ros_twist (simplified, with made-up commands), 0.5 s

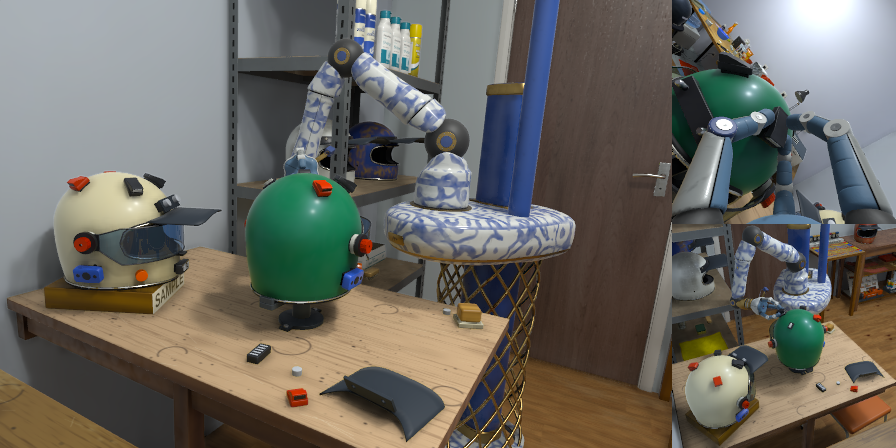R 441 -49 319, 40 91 10, 83 -41 39, 22, tips 0 -21 147, 10 6 143, -21 13 147. Base. Camera 908 915 429, -49 -84 -21, -87 49 5

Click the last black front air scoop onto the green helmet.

twist: {linear: {x: 0.002, y: 0.005, z: -0.008}, angular: {x: 0.00, y: 0.00, z: 0.00}}
gripper: {position: 0.004}
thumb: {thumb_x: 0.000, thumb_y: 0.009, thumb_z: -0.006}
index: {index_x: -0.009, index_y: -0.006, index_z: -0.006}
middle: {middle_x: 0.007, middle_y: -0.009, middle_z: -0.007}
cmd_vel: {linear: {x: 0.000, y: 0.000}, angular: {z: 0.000}}
